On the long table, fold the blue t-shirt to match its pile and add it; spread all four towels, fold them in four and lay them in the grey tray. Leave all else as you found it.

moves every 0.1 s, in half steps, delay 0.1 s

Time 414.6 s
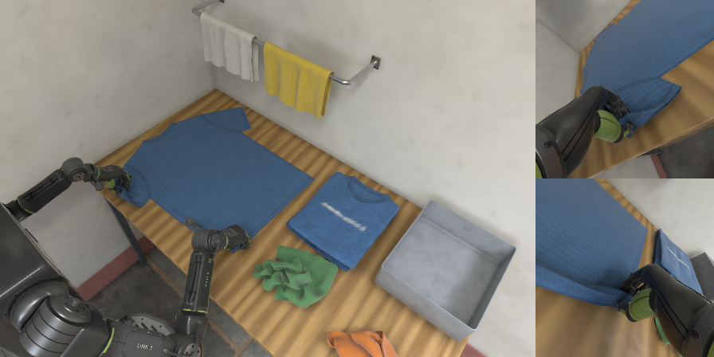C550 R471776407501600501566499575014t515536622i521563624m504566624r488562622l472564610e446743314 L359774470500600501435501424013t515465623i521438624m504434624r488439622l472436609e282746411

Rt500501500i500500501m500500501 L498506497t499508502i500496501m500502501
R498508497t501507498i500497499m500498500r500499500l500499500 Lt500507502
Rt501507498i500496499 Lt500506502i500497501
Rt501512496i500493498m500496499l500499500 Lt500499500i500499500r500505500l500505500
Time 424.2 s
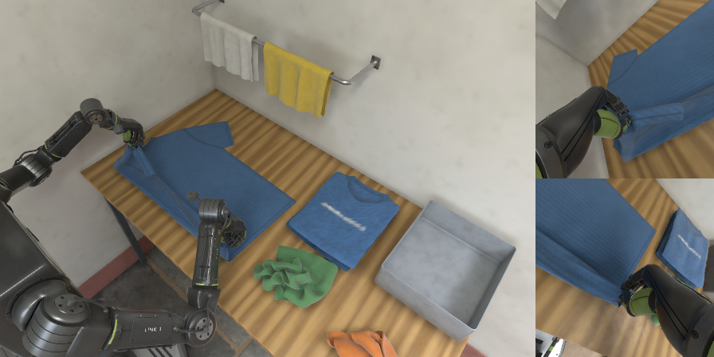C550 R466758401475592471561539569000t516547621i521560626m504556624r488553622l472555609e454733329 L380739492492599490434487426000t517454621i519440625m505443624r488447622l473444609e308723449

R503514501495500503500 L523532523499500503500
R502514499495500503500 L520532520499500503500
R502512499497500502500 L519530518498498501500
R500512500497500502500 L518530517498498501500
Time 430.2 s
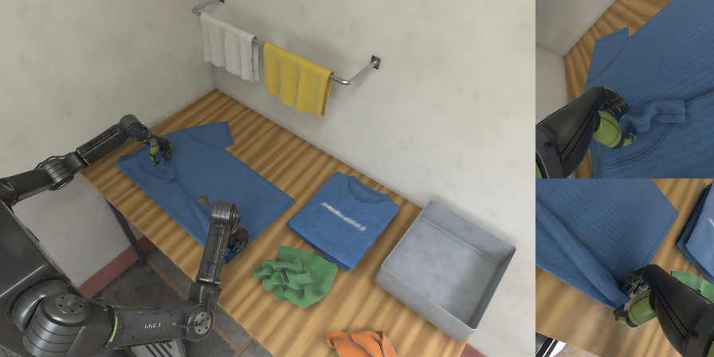C550 R465769401466586462557550565046t514517625i521577625m504578625r487578622l473580609e452734331 L391769504486598484436479427046t514484624i521423625m504422625r488422622l472420609e324726447

Rt501497500i499502500m500502500r500502500l500503500 Lt501502500i500498500m500498500r500497500l500498500
Ll500498500
Rl500502500
Rt500499500i500501500 Lt500501500
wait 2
R498498497506500494500 L497500495503500498500
R497500495512500490500 L496500493507500496500
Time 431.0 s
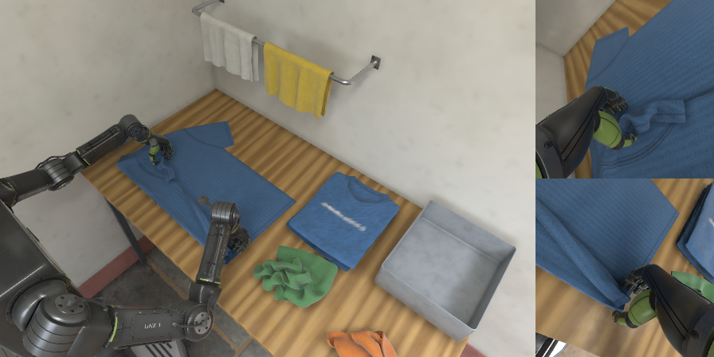C550 R465769401467587463557550565050t515514625i521579625m504579625r487580622l473582609e452734330 L391769504486598484435479426050t515485624i521421625m504421625r488420622l472418609e323726446

R496502493516500487500 L495500492506500494500
R496504493516500487500 L497500492507500493500
R498504494515500486500 L498504494507500493500
R498504494516500485500 L498504494507500493500
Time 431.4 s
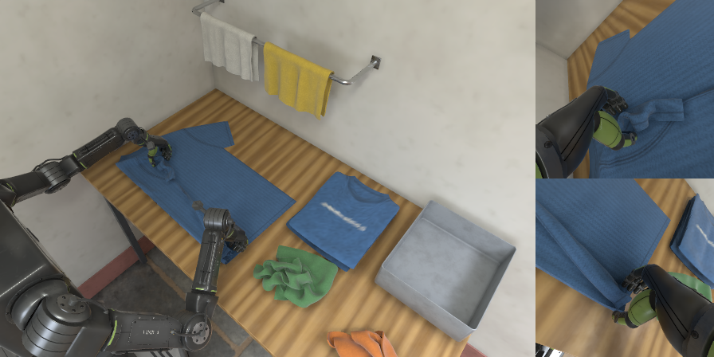C550 R465771400476593473561537570050t515514625i521579625m504579625r487580622l473582609e450738323 L391770503491599490435486426050t515485624i521421625m504421625r488420622l472418609e319729445

R497504495518500484500 L497502495507500493500
R497506495518500484500 L497504495510500493500
R496504493520500482500 L497502495510498493500
R496504493521500481500 L498502494509500492500
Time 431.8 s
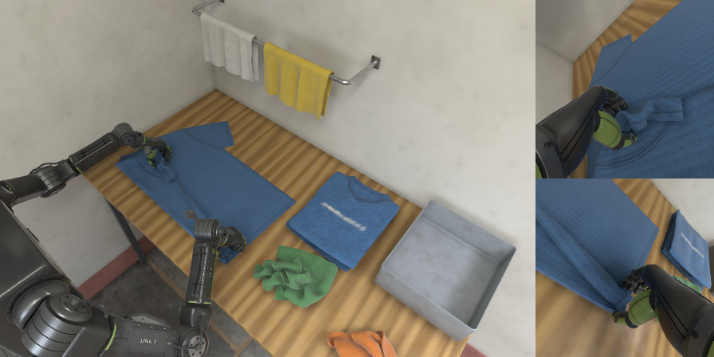C550 R465772400488598485565519574050t515514625i521579625m504579625r487580622l473582609e448741315 L390771503496600496434494425050t515485624i521421625m504421625r488420622l472418609e314732442

R496502493525500479500 L499502496511500491500
R497502495523500480500 L499500496511500491500
R500500500516500487500 L502498499509500492500
R503500505510500493500 L505498504506500494500
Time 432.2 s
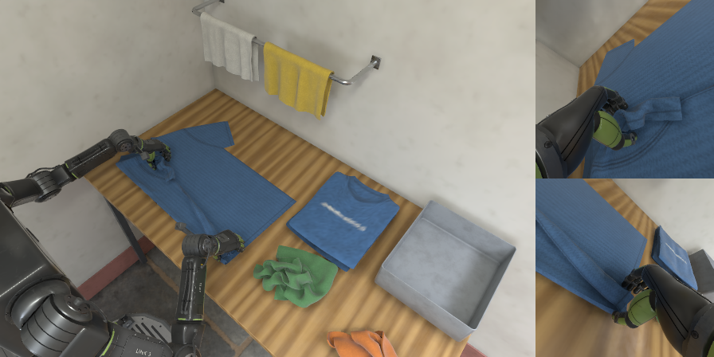C550 R465773400503600502566496575050t515514625i521579625m504579625r487580622l473582609e445744306 L391772502503600504434505425050t515485624i521421625m504421625r488420622l472418609e311734440

R513500513505500497500 L515498512504500495500
R520500520 L522498519503500498500
R525498527502500499500 L525498524503500498500
R525498531 L527498527503500498500
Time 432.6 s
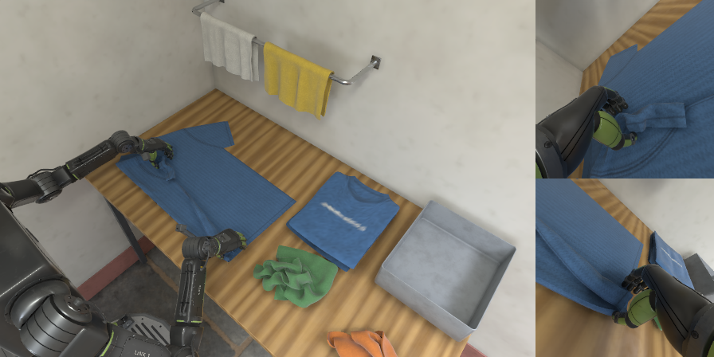C550 R468773404504600505566494575051t515514625i521579625m504579625r487580622l473582609e445744310 L394772506505600506434508425050t515486624i521421625m504421625r488420622l472418609e315734441

R526498533503500498500 L527498527505500497500
R527498530 L529496526505500497500
R525498527 L525496524505500497500
R523498523502500499500 L523496521504500495500
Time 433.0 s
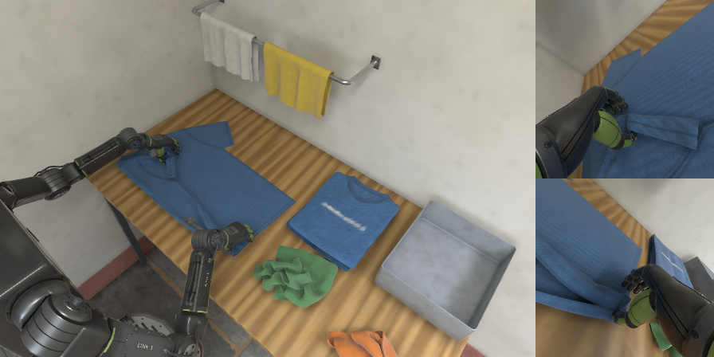C550 R474773411505600506566492575051t515514625i521579625m504579625r487580622l473582609e446742316 L401772512507599509434512425050t515486624i521421625m504421625r488420622l472418609e323731442

R519498521503500498500t500501499 L519498518
R519496521 L518496517503500498500
R518496520501500497500 L515496516505500497500
R516498518 L517496515505500497500
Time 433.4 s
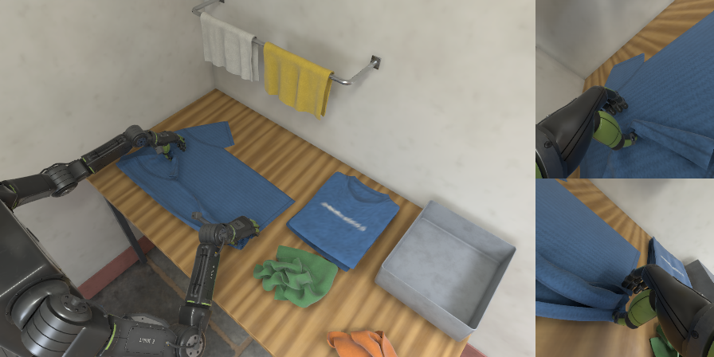C550 R479773417506600507565491575050t515514624i521579625m504579625r487580622l473582609e447741321 L405772517510599511435515426050t515486624i521421625m504421625r488420622l472418609e328729443

R515498516503500498500t499501500 L516496513503498498500
R515498516 L514496515503498498500
R514496515t499501501 L513496513503500498500
R513498513 L512496511503500498500
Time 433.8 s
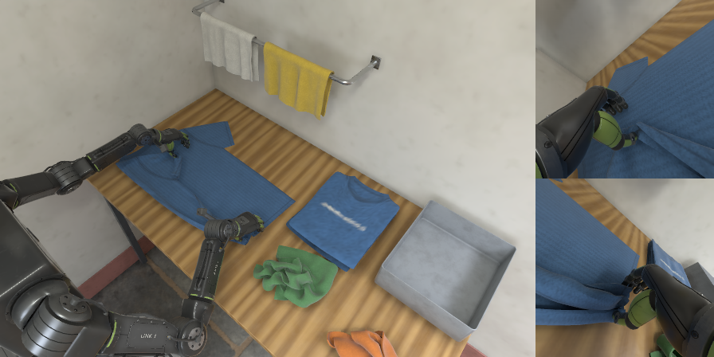C550 R482773420507599508565489575050t515515624i521579625m504579625r487580622l473582609e448740325 L409772521511598513435517426050t515486624i521421625m504421625r488420622l472418609e333727444

R513498513 L511496510503500498500
R510496512502500499500 L511496510
R509498511 L511496510502500496500
R509498511 L509496506
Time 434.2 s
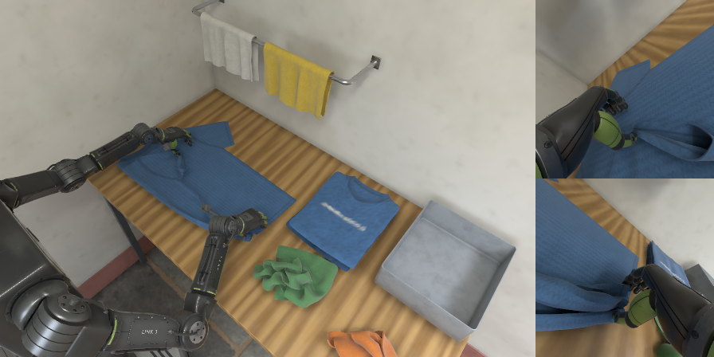C550 R485773424507599508565489575050t515515625i521579625m504579625r487580622l473582609e448739328 L412771524513598515436520426050t515486624i521421625m504421625r488420622l472418609e336725445

R506498506502500499500 L504496502
L500496500
L499498498
hold
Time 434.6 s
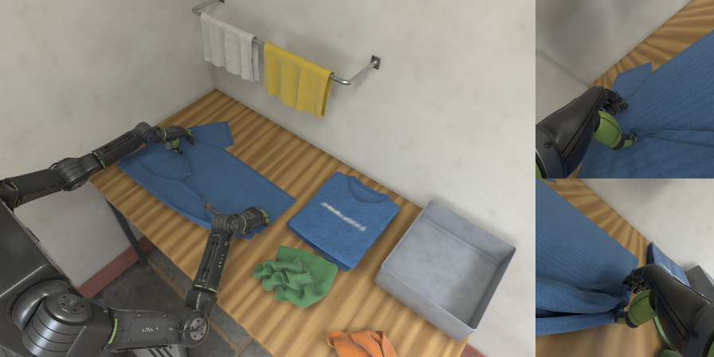C550 R486773425508599509565488575050t515515625i521579625m504579625r487580622l473582609e448738328 L413771524514598515436521426050t515486624i521421625m504421625r488420622l472418609e337724445

hold
R499486498t500500499 L501488502
R498472497498500501500 L505478504
R496460493497500502500e515484505 L505470504
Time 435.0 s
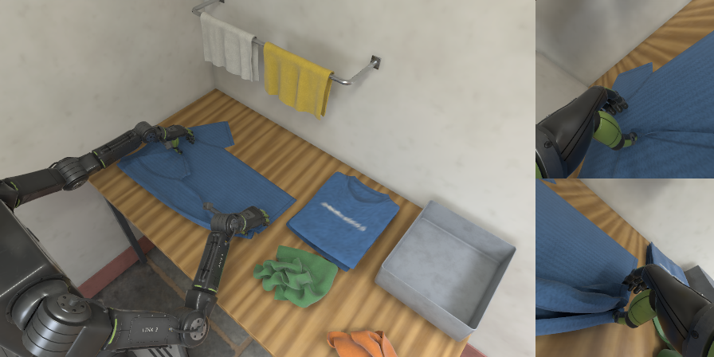C550 R486770424507599508565489575050t515515624i521579625m504579625r487580622l473582609e449738329 L413769525514598515436520426050t515486624i521421625m504421625r488420622l472418609e338723445

R493458490497500502500t500499500e517484503 L504466502
R492454488497500502500 L500458500501500502500
R488452486495500503500 L498452497498502504500
R484450482493500504500 L495448492
